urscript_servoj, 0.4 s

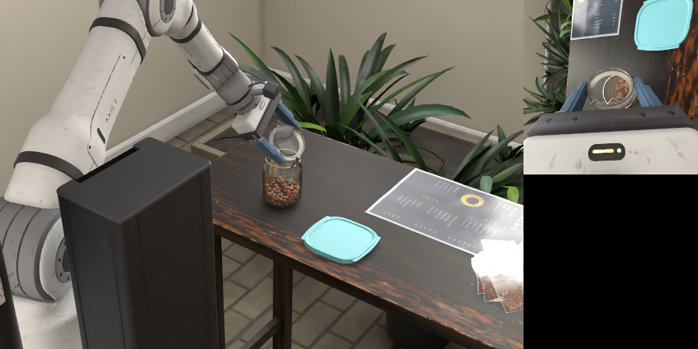R joints 72 55 80 -57 40 -33, 168 -708 147, -42 -46 -78, -19 89 -42, 77. Torso joints 535. Camera -661 478 965, 51 -68 -53, -80 -60 0
servoj([1.2489, 0.9570, 1.3913, -1.0032, 0.7016, -0.5763])
rq_move(77)
set_torso([0.535])

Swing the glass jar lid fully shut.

servoj([1.2217, 1.0831, 1.1679, -0.8310, 0.9306, -0.9847])
rq_move(78)
